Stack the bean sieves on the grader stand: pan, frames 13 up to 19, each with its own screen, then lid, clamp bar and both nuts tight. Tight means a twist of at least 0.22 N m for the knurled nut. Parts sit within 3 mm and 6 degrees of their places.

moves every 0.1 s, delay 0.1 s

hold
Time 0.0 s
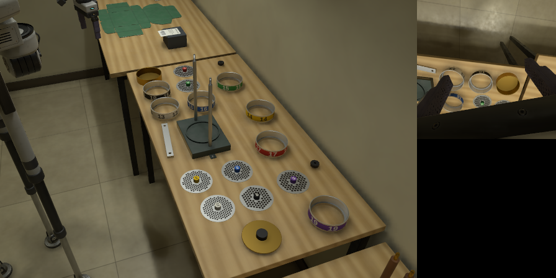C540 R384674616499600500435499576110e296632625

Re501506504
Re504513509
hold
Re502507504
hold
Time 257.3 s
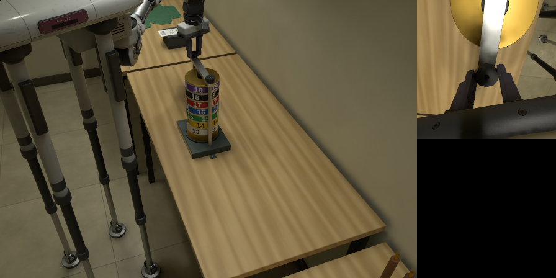C540 R488678577500600500417500444032e446641655

R500501501501556500500e499499500
R500501501501556500500e501501501
R500501501501555500500e500498500
R500501501501555500500e500498500
R500501501500556500500e497497500
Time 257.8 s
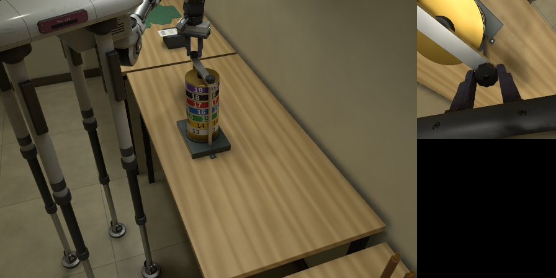C540 R488678577499600501408499538032e446641654

R500501501500556500500e498500501
R500501501500556500500e501503501
R500501501500556500500e503505501
R500501501500556500500e500501501
R500501501500554500500e496496500
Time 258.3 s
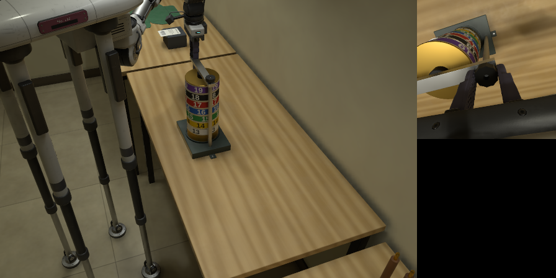C540 R488678577499600501481499598032e447641654

R500501501500547500500e499501501
R500501501500537500500
R500501501500522500500
hold
hold
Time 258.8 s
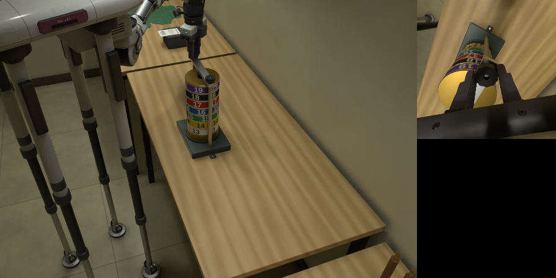C540 R488678577500600501552499586032e449643655

hold
R500500500500500500500
hold
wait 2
R500501501500491500510
R500501501500481500500
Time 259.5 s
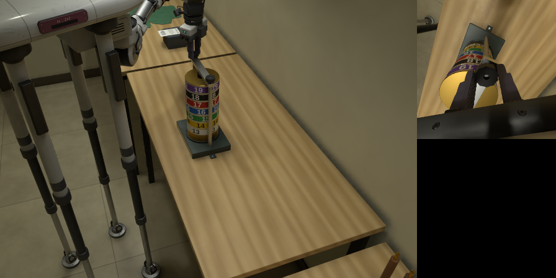C540 R488678577500600501553499585032e449644655

R500501501500465500500
R500501500500451500500e475467494
R500500500500442499500e477471494
R499500500500441499500e485483496
R500500500499441499500e495496499
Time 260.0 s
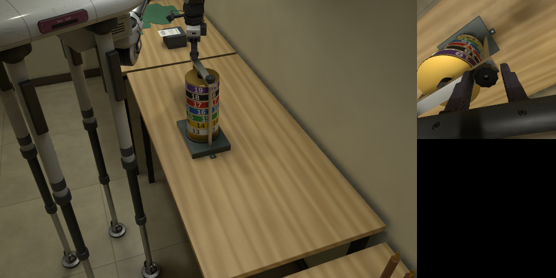C540 R488679577500600502489498599042e441632653

R500500500499441500500e498499500
R500500500500441500500e500500500
R500500500500441500500e501502500
R500500500500441500500e500501501
R500500500500441500500e501501501
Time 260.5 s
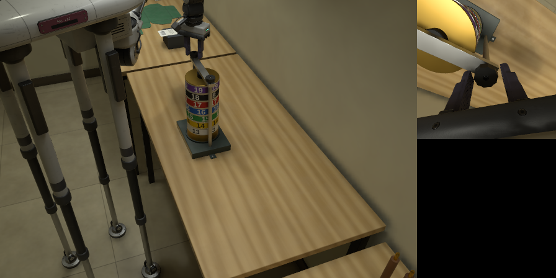C540 R488679577500600501408499540042e439631652

R499500500500441500500e498498500
R499500500500442499500e499500500
R500500500500441499500e498499500
R500500499500441500500e500500500
R500500499500441500500e501500500
